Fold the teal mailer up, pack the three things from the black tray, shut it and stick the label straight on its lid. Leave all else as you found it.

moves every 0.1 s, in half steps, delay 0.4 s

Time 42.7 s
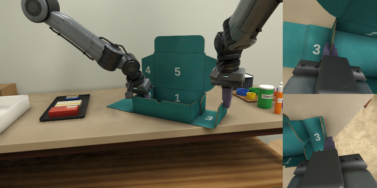C516 R570564427510598515583500444000e553469339 L504575478529586542583499444007e416475450

R463476520500500500540
R462480521500500500540
R465486519501500502540
R478494510499500503540
hold
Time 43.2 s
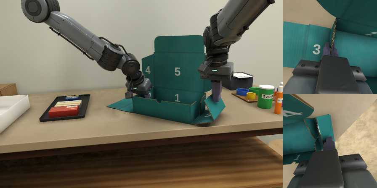C516 R562558432511598515583500444000e554469340 L503575478529586543583499444007e416475450

R498502497500500500500
R496502497
R480508509
R467514518
R472520516
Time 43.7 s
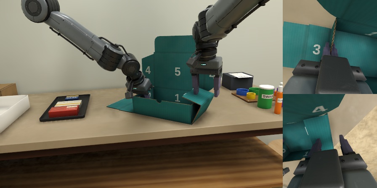C516 R555555437510598515583500444066e555471343 L504575478529586543583499444007e416475450

R483522507
R492524502
R496528497500500500488
R496530497
R495530498499500498477
